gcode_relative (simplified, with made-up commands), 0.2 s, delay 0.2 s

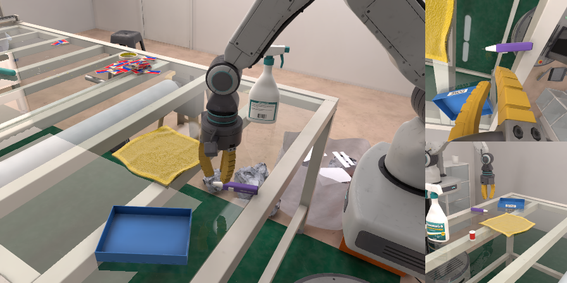R 444 155 864, 0 0 -100, -86 -51 0, 23. Camera 164 684 1338, 42 -73 -54, -86 -51 3

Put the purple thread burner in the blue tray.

G91 G1 X-5.5 Y-13.8 Z-6.6 A0.0 B0.0 C-7.8 S49.5
